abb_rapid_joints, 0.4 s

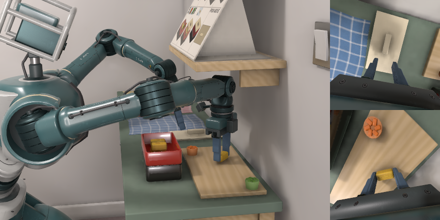R joints 108 22 -108 70 -70 85 -89, 558 -125 832, 0 1 -100, 71 70 1, 45. L joints 130 34 -127 105 -74 64 57, 494 162 850, 25 -1 -97, -5 -100 0, 39. Torso joints 198. Base. Camera 193 -1305 1281, 16 96 -24, 99 -17 -2
T_ROB_R: MoveAbsJ [108.1,21.7,-108.3,70.4,-70.2,84.8,-89.3], vmax, fine, tool0;
T_ROB_R: g_MoveTo 44.5;
T_ROB_L: MoveAbsJ [129.7,34.4,-127.0,104.6,-73.6,63.9,57.1], vmax, fine, tool0;
T_ROB_L: g_MoveTo 39.5;
Set_torso [198.0];
Set_base [0.0,0.0,0.0];

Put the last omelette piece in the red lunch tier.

T_ROB_R: MoveAbsJ [111.9,25.5,-109.0,80.4,-74.1,80.4,-78.7], vmax, fine, tool0;
T_ROB_R: g_MoveTo 43.4;
Set_base [-0.2,0.0,0.0];
